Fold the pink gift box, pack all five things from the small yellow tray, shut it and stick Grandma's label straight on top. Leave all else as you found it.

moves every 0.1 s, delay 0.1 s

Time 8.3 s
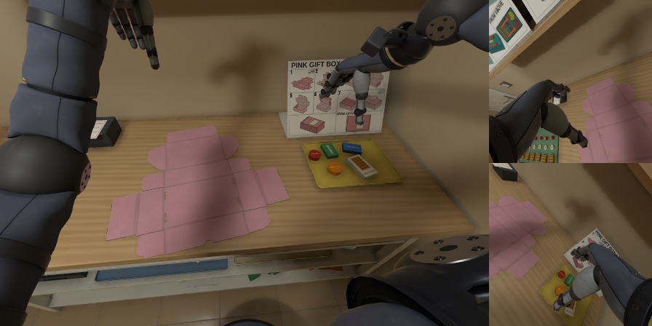C547 R559569360500600500460500592096t515488623i521606624m504606625r487607622l472604602e626521280 L456543368500600500540500408096t515512623i521394624m504394625r487393622l472396602e441553296 E476547

B508500476
R499499499 L498499498 B503500490
R498499499
hold
L499500499
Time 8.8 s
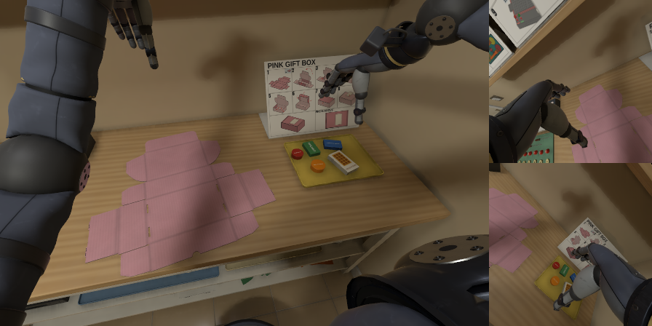C547 R559569360500600500460500592096t515488623i521606624m504606625r487607622l472604602e626521281 L456543368500600500540500408096t515512623i521394624m504394625r487393622l472396602e441553296 E476547

hold
hold
hold
hold
hold
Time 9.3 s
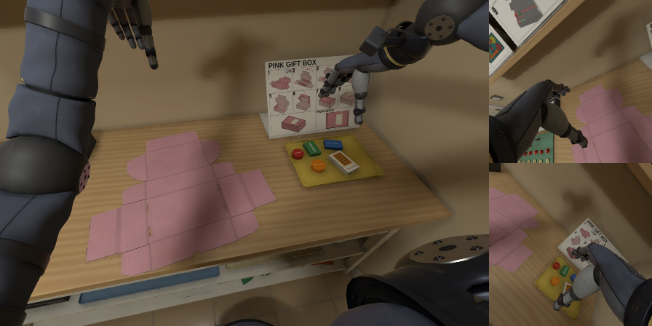C547 R559569360500600500460500592096t515488623i521606624m504606625r487607622l472604602e626520281 L456543368500600500540500408096t515512623i521394624m504394625r487393622l472396602e440553296 E476547

E513506
E536516
E558525
E561526
E544519
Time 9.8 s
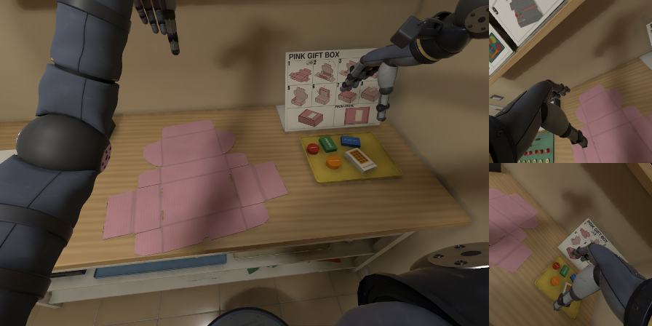C550 R574568353500600500471500596096t515488623i521606624m504606625r487607622l472604602e631520267 L472542374500600500529500404096t515512623i521394624m504394625r487393622l472396602e449552304 E483550

hold
hold
hold
hold
hold
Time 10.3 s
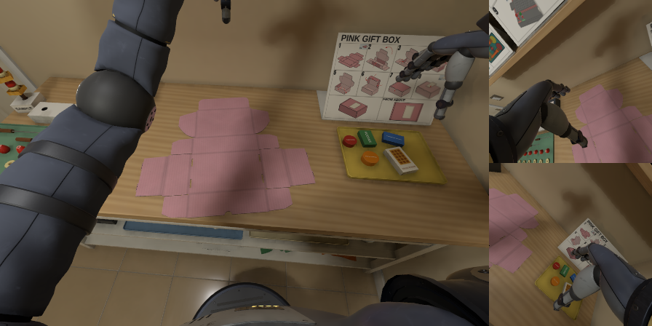C554 R591567342500600500486500599096t515488623i521606624m504606625r487607622l472604602e635518248 L494541378500600500514500401096t515512623i521394624m504394625r487393622l472396602e460551313 E492554

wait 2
R500502500
R500509500499498500500
R499518500498496500500e507517506
R498527501498493501500e510527509
R495535501497491501500e510533513
R490542500496489501500e510539515
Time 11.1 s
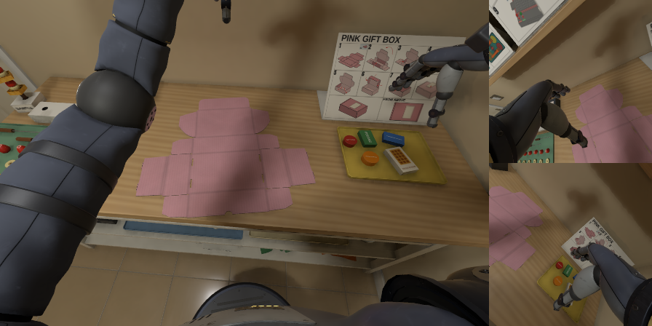C554 R591574342500600498480502598096t515488623i521606624m504606625r487607622l472604602e637525250 L494541378500600500514500401096t515512623i521394624m504394625r487393622l472396602e460551313 E492554

R482548499496485500500e508543519
R474551499497482500500e505548523
R466552497497481500500e501550525
R458550495498479500500e497550528
R452548493499477500500e491548530
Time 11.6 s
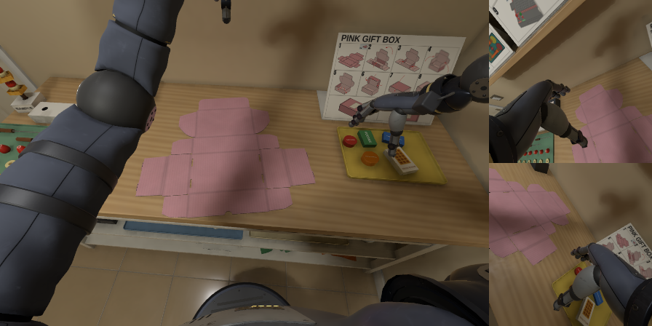C554 R579600341500600491453508588096t515488623i521606624m504606625r487607622l472604602e640549261 L494541378500600500514500401096t515512623i521394624m504394625r487393622l472396602e460551313 E492554

R448541492501476501500
R447535490502477500500
R450529488503478500500e483535525
R455522488503481500500e483526523
R462516490503484500500e484520520
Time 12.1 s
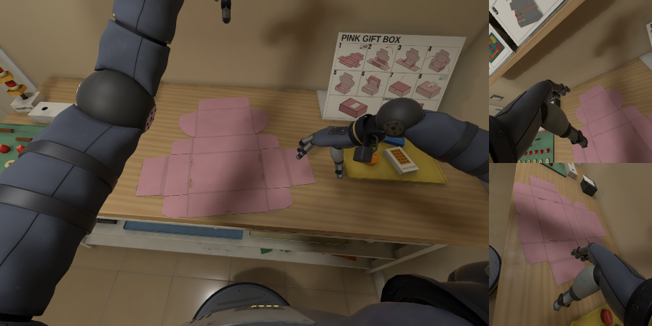C554 R553622336504600493420507560096t515488623i521606624m504606625r487607622l472604602e633573277 L494541378500600500514500401096t515512623i521394624m504394625r487393622l472396602e460551313 E492554

R471511491502487501500e487516514
R482507494502492501500e492510508
R491503497e496504504
R497500499500499500500
hold
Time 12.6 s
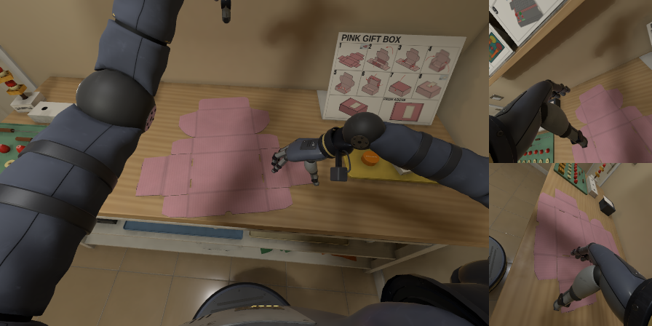C554 R539627333505600498410505543096t515488623i521606624m504606625r487607622l472604602e627580284 L494541378500600500514500401096t515512623i521394624m504394625r487393622l472396602e460551313 E492554

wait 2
Rm500499500
Ri498500500m500485500r500492501l500499501
Ri496500500m500453485r500462496l502480507
Ri495500500m501445465r502437471l505448498
Rm502458453r502447450l507438471
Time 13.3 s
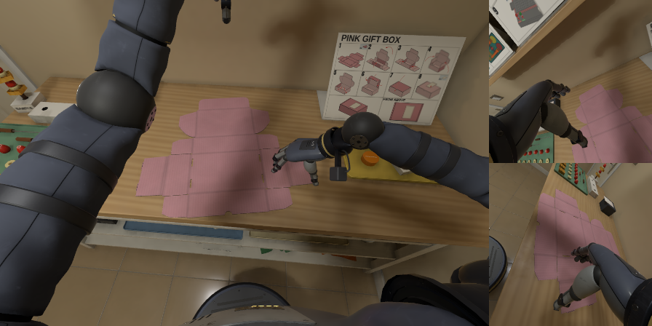C554 R539628333505600497410506543093t515488623i519606624m504586624r487593623l472599605e627580284 L494541378500600500514500401096t515512623i521394624m504394625r487393622l472396602e460551313 E492554

Ri498500500m502483464r502474452l505459452
Rm501495483r501496473l502486462
Rm501499495l500500483
hold
R500505500t500508501i500492501m500500499r500500499l501501498 L499507498500501500500t500497501i500501500m500501500r500505500l500503502
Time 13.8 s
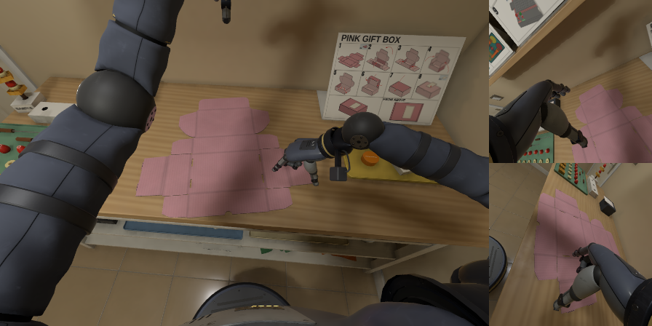C554 R539628333505600497410506543072t515488623i516605624m506544575r490540568l478538562e627580284 L494541378500600500514500401096t515512623i521394624m504394625r487393622l472396602e460551313 E492554

R500515500t500512501i500489501r500500499 L497521494500504500500t500488503i500506502m500504500e483519502
R500525499t500513501i500487501 L494534491500507500500t500496501i500502501m500502500e468528502
R499530500t500511497i500487491l500500499 L493541489499508500500t500486503i500508503m500506501e462531499
R499530500t500511491i500486486 L493545487499509500500t500504499i500501500m500502500e461529497
R500524500501500501500t500513483i500488484 L493548486499510500500i500499500m500501500e457529493
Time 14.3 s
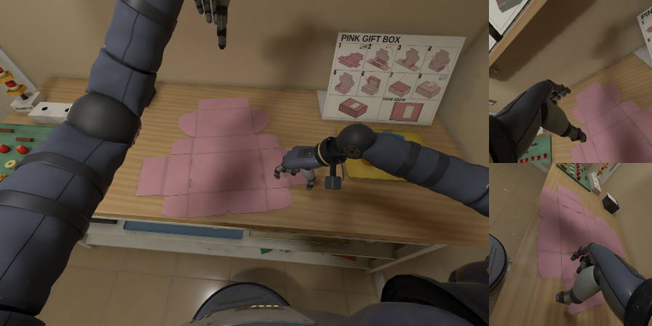C554 R539637333505600497410506543049t515502624i515589624m506544574r490540566l479539560e626584283 L492554374500600500505500400091t515504625i521399626m504397625r487398622l472399604e449561313 E492554

R500515499i501492490 L493549486499510500500e456524491
R500507499t500506491i500497496 L493548486499510499500e456517489
Rt500504497i500498499 L493548486498510499500e457515486
Rt500501500 L493549485498510499500e466521484
Rt500504499i501494498m500500498r500500498l500500499 L493549486499510500500e475529482
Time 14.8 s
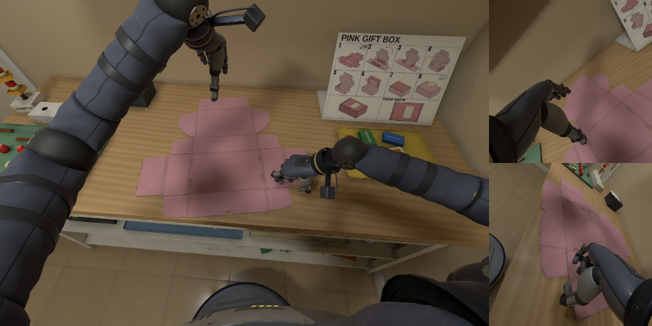C554 R539644333504600498410504543028t516517607i516576608m506544574r490540566l479539560e626586282 L489580367499600499487499401095t515508624i521398625m504398626r487398622l472399604e426573308 E492554

Rt500502499i500499499m500499500r500500499l501500500 L493549486499510500500e479530481
Rt501501499i500501500m500500501r500500501l501500500 L493549486499509500500e482530479
Rm500500501r500500501l500500501 L493548487499509500500e486532477
L493548487500510500500
R500500500 L493548486500510500500
